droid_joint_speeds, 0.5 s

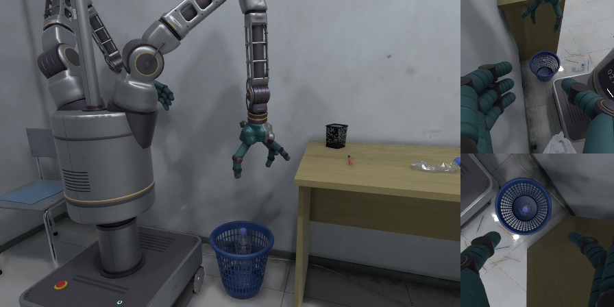R joints 42 30 -22 132 86 15 -106, 331 -536 683, 22 11 -97, 77 -63 10, 145, tips 0 -93 232, 37 159 211, 0 80 234, -37 164 206. L joints 4 24 -8 131 45 49 -61, 457 25 952, -8 -78 -62, -98 17 -9, 100, tips 0 66 232, 37 -62 235, 0 -62 235, -37 -62 235. Torso joints 18. Camera -897 -863 1106, 91 33 -27, 33 -94 -3

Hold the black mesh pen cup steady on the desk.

[-0.36, -0.22, -0.24, 0.02, -0.57, -0.27, 0.07, 0.47, 0.000, 0.027, 0.000, 0.000, 0.000, 0.000, 0.000, -0.036, 0.000, 0.000, 0.000, 0.000, -0.20, -0.01, 0.09, 0.07, 0.12, -0.26, 0.20, 0.51, 0.000, 0.000, 0.000, 0.000, 0.000, 0.000, 0.000, 0.000, 0.000, 0.000, 0.000, 0.000, 0.000]
